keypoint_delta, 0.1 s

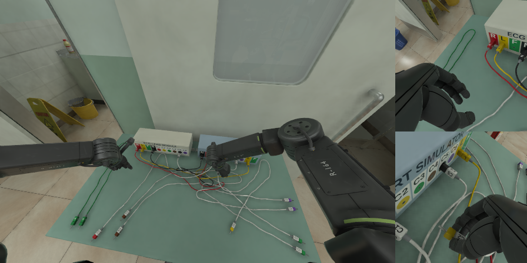R 114 647 348, -28 94 21, 95 30 -12, 8, tips 12 29 104, 20 50 105, 5 50 105, -8 36 47, -18 35 43. L -306 522 300, 30 95 1, 83 -26 -49, 19, tips 12 -23 104, 20 -55 105, 5 -55 105, -8 -34 55, -18 -32 50. Base. Camera 694, 0 71 70, 100 0 0

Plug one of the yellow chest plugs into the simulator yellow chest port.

R503503521508502501493497503t502516494i499492497m500490495r500500500l500500500 L500500500504499498497501502t500500500i500500500m500500501r500500499l500500500 B500500500
